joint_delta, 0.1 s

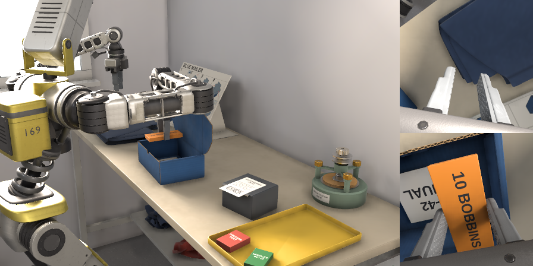R joints 93 24 -88 100 -87 92 -85, 420 -52 111, 0 1 -100, 33 94 1, 49. L joints 103 52 -81 91 99 -108 -18, 462 281 226, 1 -1 -100, 86 52 0, 30. Torso joints 338. Base. Camera -563 -1255 612, 66 68 -31, 72 -70 0

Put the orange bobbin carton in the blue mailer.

R483499488499484489499490 L500499500499500500500500
